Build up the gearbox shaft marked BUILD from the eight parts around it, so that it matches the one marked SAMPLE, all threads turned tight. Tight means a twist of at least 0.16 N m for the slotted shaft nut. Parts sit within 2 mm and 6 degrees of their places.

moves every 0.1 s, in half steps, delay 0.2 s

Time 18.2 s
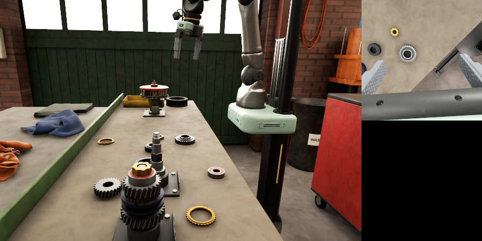C516 R505508497488599506564503577110e574435558

hold
B500504500
B500515500
B500529500
B501543500
B501552500
B500557500
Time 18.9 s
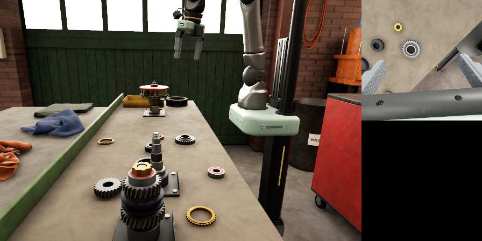C516 R506508489488599506564503577110e575435552

B501558500
B501555500
B500548500
B501537500
B501524500
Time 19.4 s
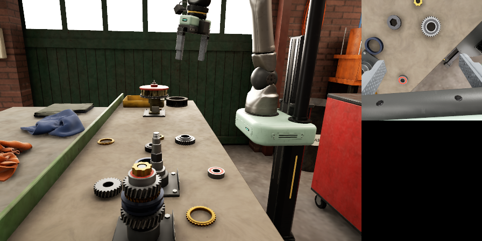C516 R508508457489599506564503577110e577435521

B500510500
hold
hold
hold
hold
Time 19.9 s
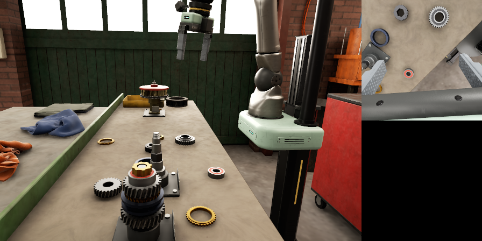C516 R509508449488599506564503577110e578435510

hold
R499514504493524501488
R499528507484552504500
R499538513477574503500
R499542513473586501500
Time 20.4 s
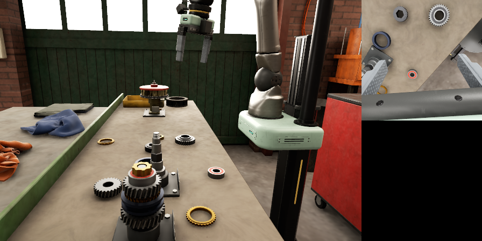C516 R509510449488599504573506568098e578435510

R497546514473590499500
R497546514473590496500
R497546514470590493500
R497548514469592492500
R497546514470590487500
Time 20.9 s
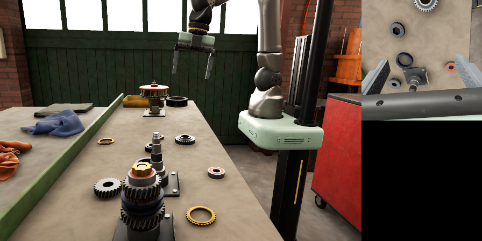C516 R508522453486598489599513489098e582434512

R497546514470588484500
R497546514469588483500
R497546514469588480500
R497546514467588476500
R497546514467586473500
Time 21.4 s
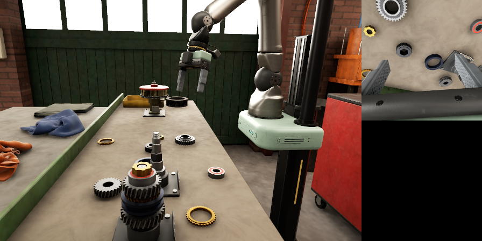C516 R507535457483595474554487417098e583434514

R497544514469584472500
R497544514467582470500
R497546514466582466500
R497546514466582463500
R497546514466580460500
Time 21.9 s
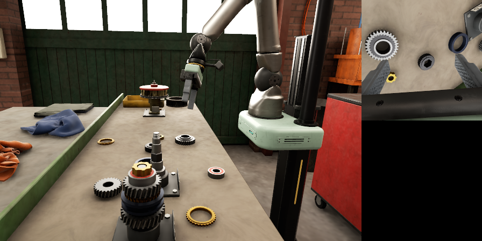C516 R506548461481589459471455415098e579435514

R497544514465578459500
R497544514465576456500
R497544514465574456500
R496546516465572453500
R496548518466568452500
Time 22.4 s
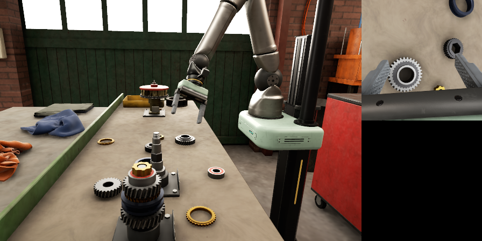C516 R505562465479581445407467487098e563439517

R494542517473554462500
R497532514480538472500
R500518508489520486500
hold
hold
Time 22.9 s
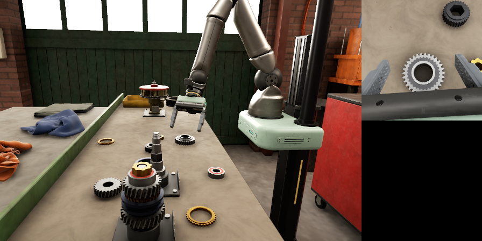C516 R505572469477574437406500534098e551444521

hold
hold
hold
R500522500
R499544501
R499550501
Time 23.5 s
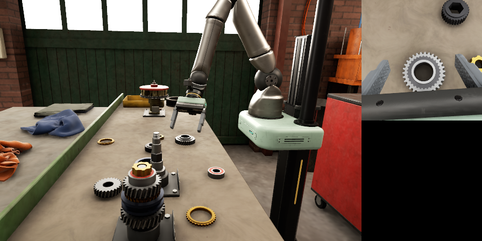C516 R505572469477574437406500534098e550445521

R501540501
R501522501
R500508500
hold
R500500500501500499460
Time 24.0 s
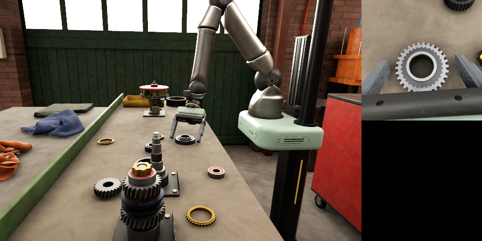C516 R505582470477574437406500534098e539452520

R500500500501500499460
R500500500500500500460
R500500500500500500490
R500500500500500500490
R500500500500500500490
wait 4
R496474487
R493448470500498500500
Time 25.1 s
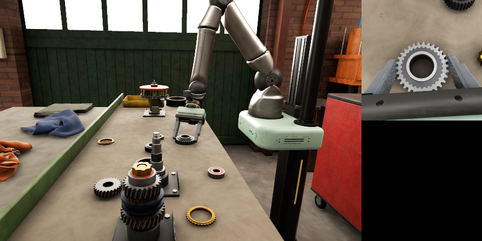C516 R505582470477575437406500534075e539452520

R489434446499496501500
R483430426499494501500
R480434415500494500500
R479442411499494501500
R479446408497494500500
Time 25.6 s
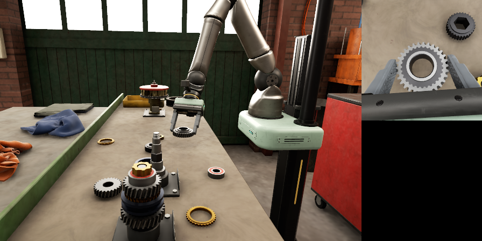C516 R502570459479575437405500531075e549445518

R479448408499494499500
R479446408499494501500
R479446408499494501500
R479448411500494500500
R479450408499494499500
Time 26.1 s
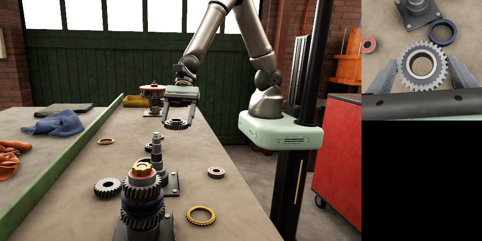C516 R496555433483574436403500525074e552444510

R477456404497496500500
R476466402499496501500
R477480401499494501500
R479492405
R482500425500498500500
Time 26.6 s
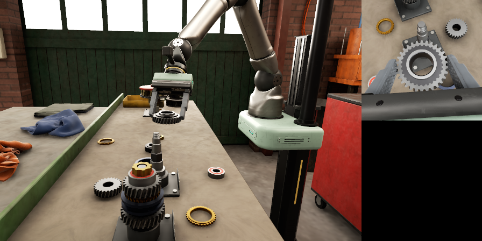C516 R490544407487574435402500520074e552448496

R487504448500498500500
R493504473
hold
hold
hold
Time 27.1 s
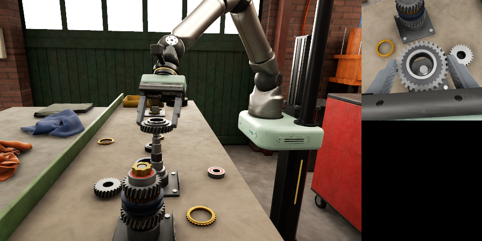C516 R486544388489575435401500517074e547455483

hold
hold
R500496503
hold
hold
hold
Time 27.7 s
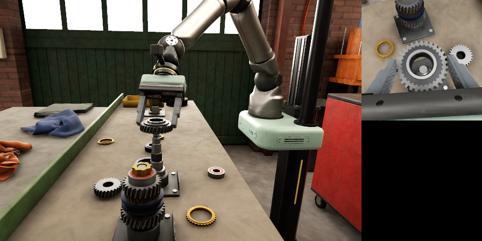C516 R486544389489575434401500517074e547455483

R500520503
R500544506
R499562504
R500564503
R501558501
R500546500
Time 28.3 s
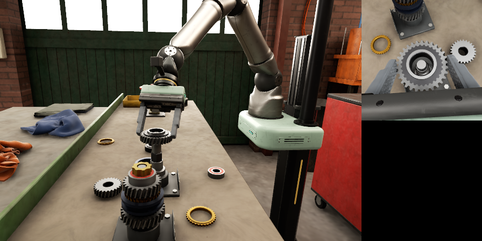C516 R486553389488575434401500517074e543458483

R499536501
R501532501
R501528501
R499526501
R500512500
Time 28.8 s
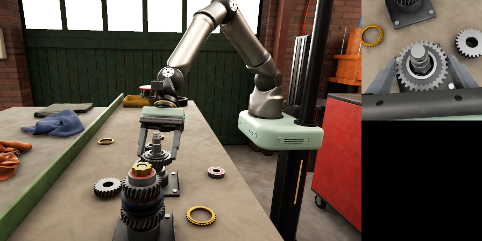C516 R486566389489575434401500517074e535465483

R500504500500500500519
hold
hold
hold
hold
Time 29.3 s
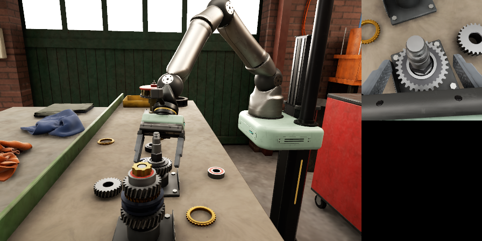C516 R486570389489575434401500517093e533467483

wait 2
R501472501
R500442500
R501418499
R503410497
R513410487497498500500
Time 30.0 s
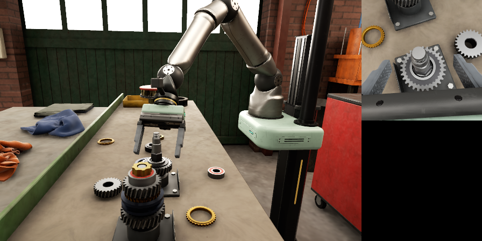C516 R486559389489575434401500517093e540461483

R525426472496498501489
R540474449496496501500
R554518432493494501500
R558542428492496500500
R559546432492496500500
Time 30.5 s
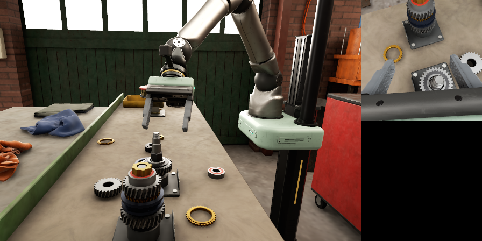C516 R494547379490572431401500514082e547457480

R561546431492494503500
R555552433492494503500
R545564446492496500500
R530574462493496499500
R513564482494498500500
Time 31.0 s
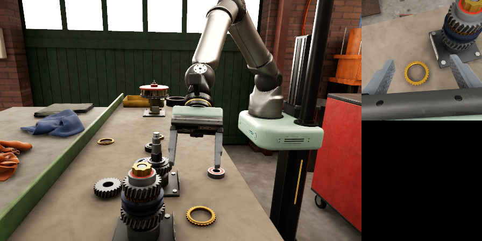C516 R509559362492567426400499510082e541465474

R506548494
R500524500497498500500
R500508500
R499500501500500500500
hold
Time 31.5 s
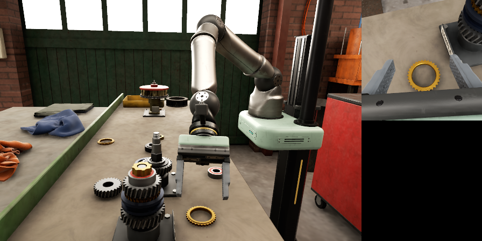C516 R512572358494564423400500508082e525482477

hold
R500524500
R501546499
R500550497
R500540497
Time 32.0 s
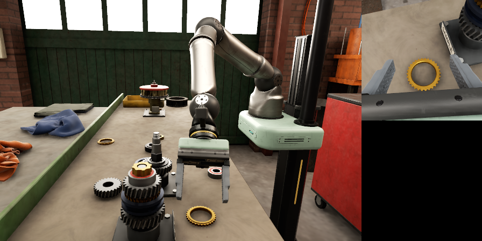C516 R512576358494564424400500508082e523484477

R499524499
hold
hold
R500500500500500500460
R500500500500500500460
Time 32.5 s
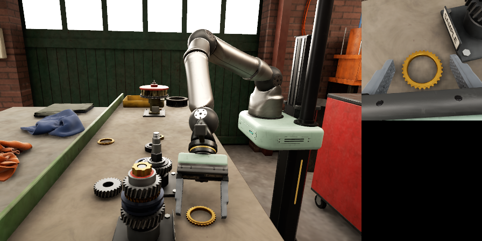C516 R512583358494564424400500508082e518494477

R500500500500500500460
R500500500500500500490
R500500500500500500490
R500500500500500500490
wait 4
R496472507
R489442514500502500500
R477420528500506500500
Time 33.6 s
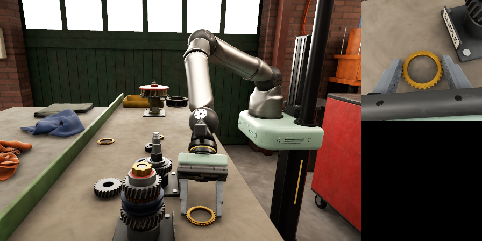C516 R512583358494564424400500508061e518494477

R468412538500508500500
R460410545500508500500
R458412548500510500500
R453418552500510500500
R452424557501510499500e555434524
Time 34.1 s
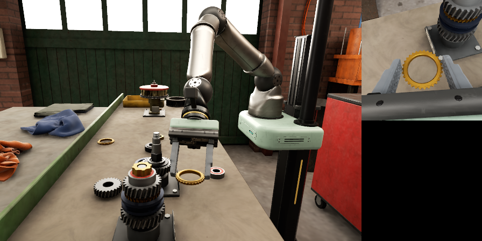C516 R505562366490564424401500513061e528472483

R445440564500510500500e538452532
R442462569500510500500e520470537
R451490558500508500500e497490534
R465510538e483502525
R482512518e486506514
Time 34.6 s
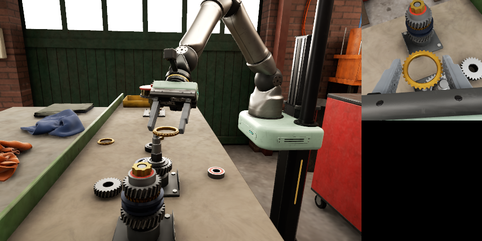C516 R490544383482564425403500523061e540457491

Re494502506
hold
R500500500500502500500
hold
hold
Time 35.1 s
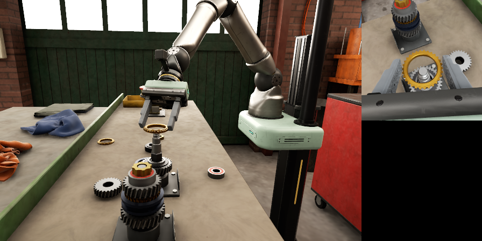C516 R485545388481564425403500525061e538457495

R500520500
R500542500
R499556501
R500558500
R500556500
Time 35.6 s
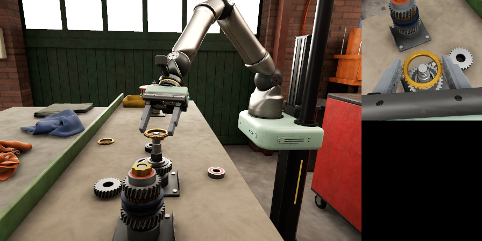C516 R486550388480564426403500526061e534460496

R500550500
R500538500
R500526500
R499514501
R500504500500500500517
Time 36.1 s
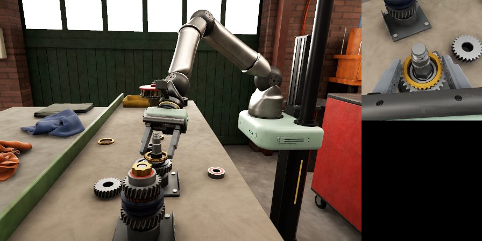C516 R486564388480564426403500526061e519475503

hold
hold
hold
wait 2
R504494530
R507488561
